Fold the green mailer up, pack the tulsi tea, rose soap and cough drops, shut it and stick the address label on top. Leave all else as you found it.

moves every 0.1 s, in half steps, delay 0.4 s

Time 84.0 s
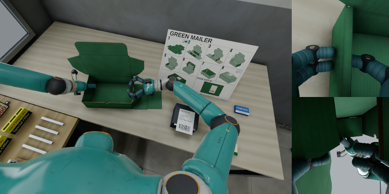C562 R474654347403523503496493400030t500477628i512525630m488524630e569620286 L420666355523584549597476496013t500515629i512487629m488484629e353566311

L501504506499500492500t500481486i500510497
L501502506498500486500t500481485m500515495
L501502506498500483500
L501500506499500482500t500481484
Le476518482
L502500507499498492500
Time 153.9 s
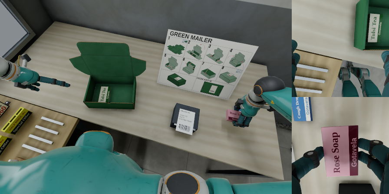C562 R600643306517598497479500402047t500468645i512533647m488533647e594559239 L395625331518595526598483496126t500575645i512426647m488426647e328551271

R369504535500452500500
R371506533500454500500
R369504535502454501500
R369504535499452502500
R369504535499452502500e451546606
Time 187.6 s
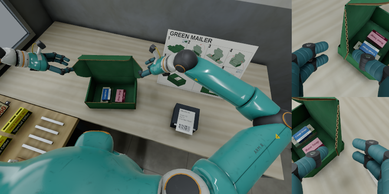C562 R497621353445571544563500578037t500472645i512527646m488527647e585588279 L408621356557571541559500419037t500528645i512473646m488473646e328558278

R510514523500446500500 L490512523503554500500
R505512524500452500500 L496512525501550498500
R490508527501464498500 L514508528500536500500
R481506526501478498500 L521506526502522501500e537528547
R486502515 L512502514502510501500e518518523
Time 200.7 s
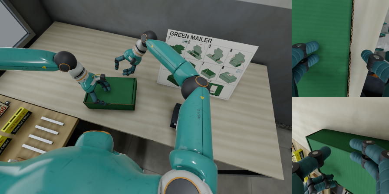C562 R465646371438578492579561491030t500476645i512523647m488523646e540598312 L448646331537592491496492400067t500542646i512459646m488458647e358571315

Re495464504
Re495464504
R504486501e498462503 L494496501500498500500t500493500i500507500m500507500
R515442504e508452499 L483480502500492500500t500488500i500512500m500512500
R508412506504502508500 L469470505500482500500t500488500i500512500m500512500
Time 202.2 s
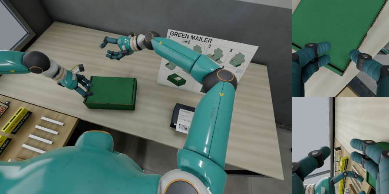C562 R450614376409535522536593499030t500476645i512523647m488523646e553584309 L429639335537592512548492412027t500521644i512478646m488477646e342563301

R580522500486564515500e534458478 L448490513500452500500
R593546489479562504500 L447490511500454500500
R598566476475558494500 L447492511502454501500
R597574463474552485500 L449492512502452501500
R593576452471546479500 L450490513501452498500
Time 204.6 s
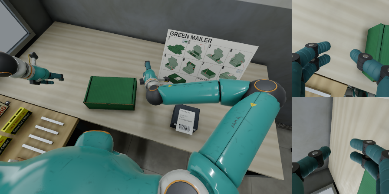C562 R499634361487547587507588453030t500476645i512523647m488523646e574576294 L393632344505591540600493505030t500524645i512477647m488476647e329559281

B442499433
B440499430
B442499433
B447499439
L499502502 B456499449
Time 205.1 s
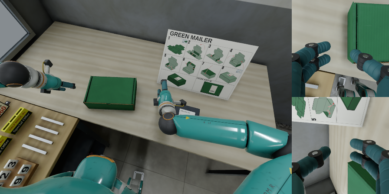C562 R519634331502547588499588453030t500476645i512523647m488523646e581576259 L412632332511592539599493488030t500524645i512477647m488476647e337559281

B467499462
B481499477
hold
R502504507500500500500
hold
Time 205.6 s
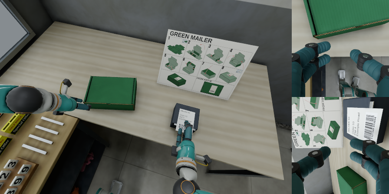C562 R537633285522547586488588455030t500476645i512523647m488523646e581576198 L433632311520591536594493466030t500524645i512477647m488476647e349559279

hold
hold
hold
hold
hold
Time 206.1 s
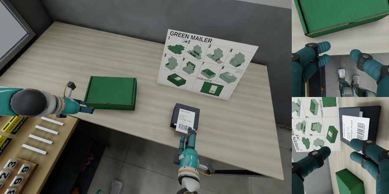C562 R539634282524547585487588455030t500476645i512523647m488523646e579577189 L435632310521592535593493464030t500524645i512477647m488476647e351559278

hold
R500520500t500501500i500498500m500499500 L491502536500498503500
R502540501500498500500t500503500m500498500 L482502574502496507500
R502548501t500508498i500493499m500494499 L479506589503496510500
R502546501500498500500t500502500i500498500m500498500 L479504589503498510500
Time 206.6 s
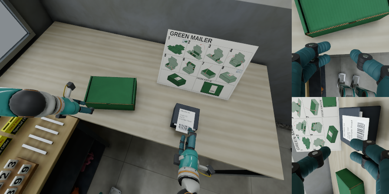C562 R539634281524547585487588455030t500476645i512523647m488523646e579577189 L435632309521591535593493464030t500524645i512477647m488476647e351559278

R500546500t500499500i500501500m500500501 L479502589501498508500
R502546501500498500500t500498501i500501500m500501501 L480502587502496507500
R502544504i500501500 L478504586504496508500
R504538511500498500500 L480504587503496510500
R505528516 L480504587503496510500e538504523
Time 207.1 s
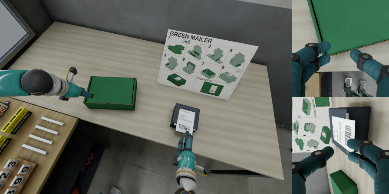C562 R539644281523547585488588455021t500481645i512519646m488519646e579583189 L430633329513592537594500466030t500524645i512477647m488476647e354561281

R506520519 L482504581504496508500
R503510512 L487500550
hold
hold
R500500500
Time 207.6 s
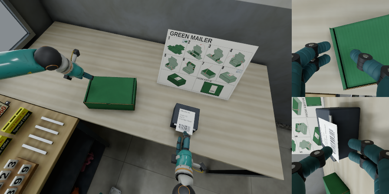C562 R540654284522547586489588454024t500479645i512520646m488520647e578590191 L424634353504592539595508469030t500524645i512477647m488476647e362563286

R500500503t500503500i500497500m500497500
R502500511500502500500t500503499i500498499m500497499
R504498521t500502500i500497500m500497500
R504498525500504500500t500504499i500497499m500496499
R502498524500504500500t500500501i500499501m500499500
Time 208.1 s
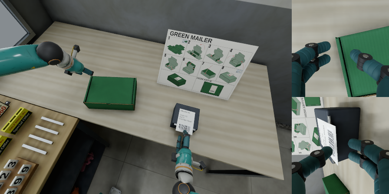C562 R540655285522547586489588454024t500479645i512520646m488520647e577591192 L423634357503592540595510470030t500524645i512477647m488476647e364564288

R502498514t500504499i500498500m500497499
Rt500499501i500500501m500501501
Rm500501500 L500500500
Rt500502500i500497500m500497500
Rt500505500i500495500m500495500
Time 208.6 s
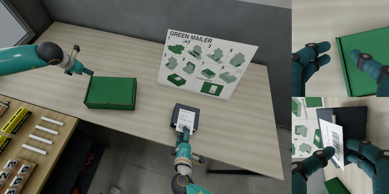C562 R541655290524547585487588455017t500483645i512517646m488516646e575591195 L422634357503592540595510470030t500524645i512477647m488476647e364564288

Ri500495500
Rt500504500i500495500m500496500
Rt500505500i500495500m500495500
Ri500495500m500495500
Rt500504500i500495500m500495500
Ri500498500m500498500
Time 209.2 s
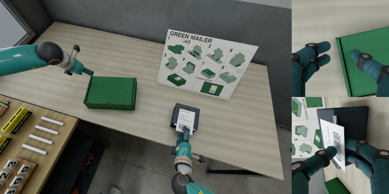C562 R541655290524547585487588455009t500487645i512513647m488513647e575591196 L422635357503592540595510470030t500524645i512477647m488476647e364564288

Rt500504498i500497498m500497498
Rt500509495i500493496m500494496
Rt500512494i500490495m500492496
R500502500i500492496
hold
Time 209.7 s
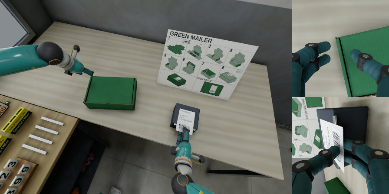C562 R541655290524547585487588455000t500491646i512508647m488508647e575591195 L422634357503592540595510470030t500524645i512477647m488476647e364564288

hold
R498482496
R499462492
R497448488t500511495e508458493
R496436489
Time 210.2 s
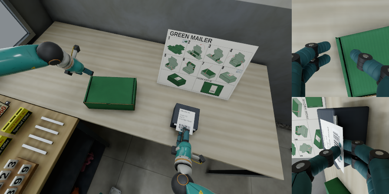C562 R541655291524547585487588455000t500492645i512506646m488506646e575591196 L422635357503592540595510470030t500524645i512477647m488476647e364564288

R495430494
R487426498
R458438513502498501500
R427456531503494500500
R402480544504492498500
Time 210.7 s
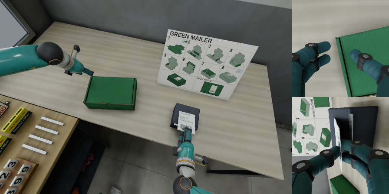C562 R541644288524547585487588455000t500493645i512506645m488506646e577584194 L423634357503592540595510470030t500524645i512477647m488476647e364564288

R391496553504492498500e440516590
R388504556504492501500e432518591
R387504555504490501500
R388506554503490500500
R387502555504490498500
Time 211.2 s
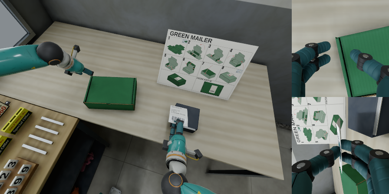C562 R526630294521545587489589456000t500493645i512506645m488506646e572578203 L423634357503592540595510470030t500524645i512477647m488476647e364564288

R387506555506490499500
R388506554504492501500
R388504554504492501500
R388504554504490498500
R388504554504490498500
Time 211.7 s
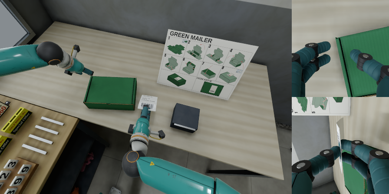C562 R495632309514542590494591458000t500493645i512506645m488506646e551583226 L423634357503592540595510470030t500524645i512477647m488476647e364564288

R396504550504490501500
R435502531
hold
R503500502
hold
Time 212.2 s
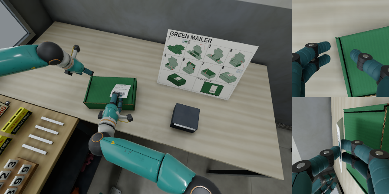C562 R464633325507538592498592462000t500493645i512506645m488506646e524589238 L423634357503592540595510470030t500524645i512477647m488476647e364564288

hold
hold
hold
R501500498
hold
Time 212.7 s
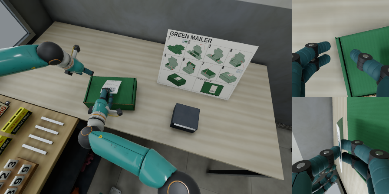C562 R456633329504537593498593463000t500493645i512506645m488506646e516590240 L423634357503592540595510470030t500524645i512477647m488476647e364564288

hold
hold
R502514511500504500500 L534506501
R502526521500506500500 L569512501
R499532524500508500500t500511494i500493498m500492497 L586516502
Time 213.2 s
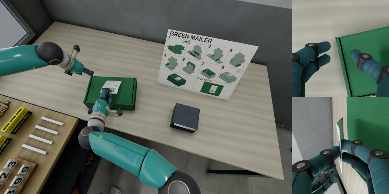C562 R456633329504537593498593463000t500493645i512506645m488506646e516590239 L423634357503592540595510470030t500524645i512477647m488476647e364564288

R500530523500508500500 L584514500
R499526512 L583514499
R499522504500502500500 L580514500
R500522500 L583514499
R500520500 L576518499e572510511
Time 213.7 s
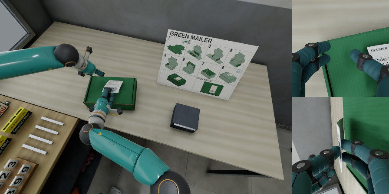C562 R456638333508537592496593463000t500493644i512506646m488506646e512594240 L437637358503592539595510470030t500524645i512477647m488476647e373566292

R500512500 L548528496
L515536494
L498540493
L498530496500500500500
L500526497
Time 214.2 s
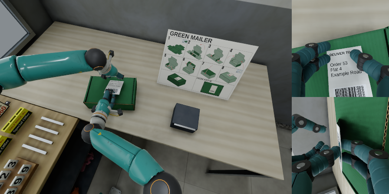C562 R456644334510537592496593463000t500493644i512506646m488506646e508598239 L458642357503592540595510470030t500524645i512477647m488476647e392570297

L500520500
L500512500
hold
hold
Rt500505497i500496498m500496498
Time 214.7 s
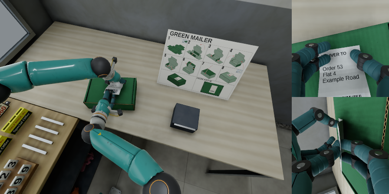C562 R456644334510537592496593463000t500494644i512506646m488506646e508598239 L458650356503592540595510470030t500524645i512477647m488477647e395574297

Rt500501500i500499500m500499500 L497506500
Rt500499500i500502500m500502500
Rt500498500i500503500m500503500
Rt500496500i500505500m500504500
Rt500492500i500510500m500508500
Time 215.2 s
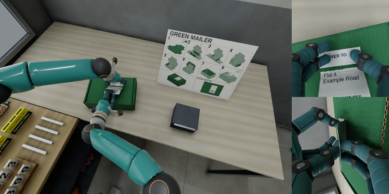C562 R456645334510537592496593463000t500493645i512506646m488507646e508598239 L459650356503592540595510470030t500524645i512477647m488477646e395574297

Rt500492500i500511500m500508500
Ri500510500
Ri500508500m500503500 Lt500501501
Rm500501500
R500500490t500499501
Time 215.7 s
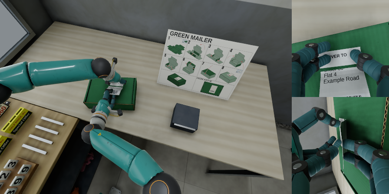C562 R456644334510537592496593463009t500487645i512512646m488513646e508598239 L458650356503592540595510470030t500524645i512477647m488477646e395574297

R500500470i500502501m500499500
R500500453i500497501m500499500
R499500447498500499500m500499500
R498506446494500501500i500496500m500499500e523494500 Lt500501500
R497518443492500501500m500499500e520496500
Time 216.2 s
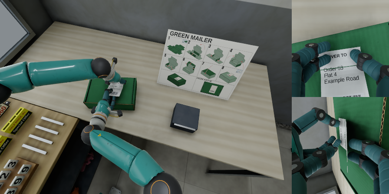C562 R455644332510537592496593463020t500482645i512521646m488519647e508598239 L458650356503592540595510470030t500524646i512477647m488477647e395574297

R499532454489500502500e514508498
R502552474487500500500
R504562491489500502500
R504566498489500502500
R504550505492500501500 Lm500499500
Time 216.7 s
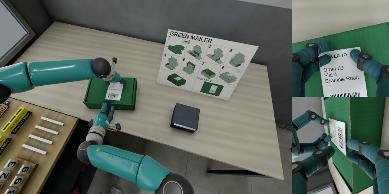C562 R455647317509541591496591459018t500482646i512517647m488517646e515597238 L458650356503592540595510470030t500524646i512477647m488477646e395574297

R502526517
R502508521498500499500
Lm500499501
hold
hold
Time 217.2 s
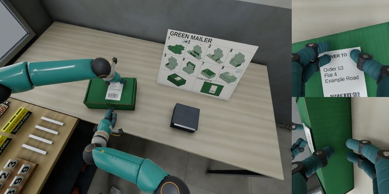C562 R456662315509550586494587451018t500482646i512517647m488517646e515604237 L458650356503592540595510470030t500524646i512477647m488477646e395574297

Lm500498501
L499508494
L499508482t500501500
L495510469
L495510464
L494510461m500500501
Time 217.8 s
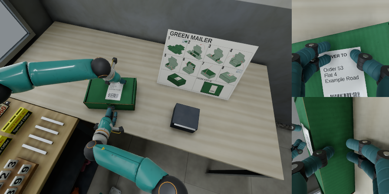C562 R456662317509550586495587450018t500482646i512517647m488517646e513604237 L458650356503592540595510470030t500524645i512477647m488477646e395574297

L494508461
L493508460
Rt500499500 L494510458m500501500
L494510458t500499500m500502500
L495508459
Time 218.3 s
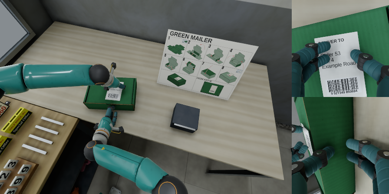C562 R456662317509550586495587450017t500483646i512517647m488517646e513604237 L458650348503591540595510470031t500525645i512477647m488475647e391573297

L494508461
L494506461
Rt500498500 L495506469
L498506483m500501500
hold
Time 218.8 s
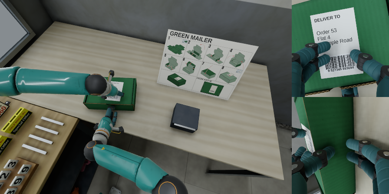C562 R456662317509550586495587450017t500483645i512517647m488517646e513604237 L457651338503592540595510470030t500524645i512477647m488476647e387572296

Rt500498501
hold
hold
L500494503498512506500t500495500i500506499m500505500
L502484511496524512500e508482499
Rt500498501 L505480534497520510500t500495500i500506500m500505500
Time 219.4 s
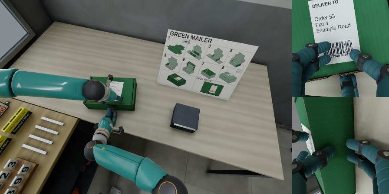C562 R456662317509550586495587450017t500482645i512517647m488517646e513604237 L456651333503592540595510470030t500524645i512477647m488477647e386571296

L507486555499510504500t500495500i500505500m500505500
L506498569499504502500t500495500i500505500m500505500
L505500574t500496499i500503499m500503499
L507506565t500488495i500510496m500510496
L505512551t500497499i500503499m500503499
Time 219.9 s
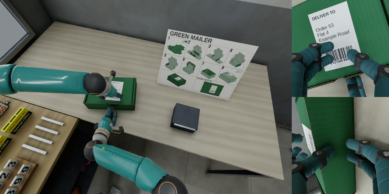C562 R456662317509550586495587450018t500481646i512517647m488517646e513604237 L457648338502593538590515458019t500519645i512482647m488482647e387569296

L501518528t500492497i500506498m500506498
L498520509t500506503i500496502m500496502
Rt500500499 L498514489t500505503m500497502
Rt500500499 L499508472i500496502
L496510462m500496502
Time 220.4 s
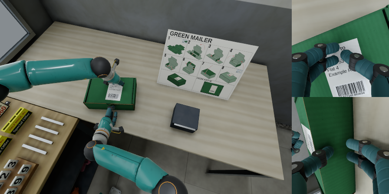C562 R456662317509550586495587450019t500481646i512517647m488517646e513604237 L458649354502593537589515457002t500509643i512490645m488490645e394573297

Rt500501500 L494510461t500503501m500497502
L494510461t500504501
L495510459
L495512459t500503501
L495512459
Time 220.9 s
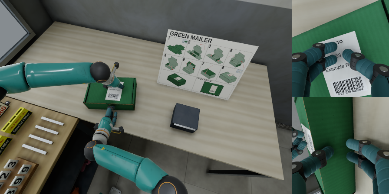C562 R456662317509550586495587450019t500481645i512517647m488517646e513604237 L458651349502592538589516457008t500512645i512487646m488487646e393573297

L494512461m500501501
L494512461e491492498
L494512458m500502500
L494512461
L495512474
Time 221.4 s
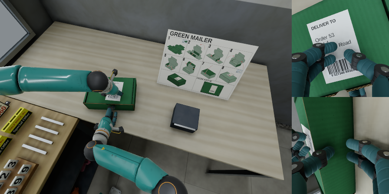C562 R456662317509550586495587450018t500482645i512517647m488517646e513604237 L457651340502592538589516457011t500514645i512487646m488485647e389571296

Rt500499501 Lm500503499
hold
Lm500503499
R501500498t500494500i500504500m500504500 L498506493t500506501i500496500m500499499
R500496483t500483500i500512500m500512500 L498478493t500516500i500487500m500489499
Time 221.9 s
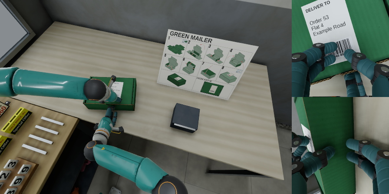C562 R456662317509550586495587450017t500483645i512517647m488517646e513604237 L457651332502592539589516457011t500515646i512487646m488485647e387570296

R501492466t500491500i500503500m500503500 L495446496t500510500i500496500m500495499
R507482458t500491500i500509500m500508500 L481426498500496497500t500510499i500491500m500490500
R515476459t500489500i500514500m500513500 L460430497499490494500t500511499i500486500m500486500
R523468465t500485500i500519500m500519500 L432448501497482490500t500518500i500478500m500478500
R530464470 L412466502495478486500i500482500m500482500
R534460471 L402474502496476485500m500489500
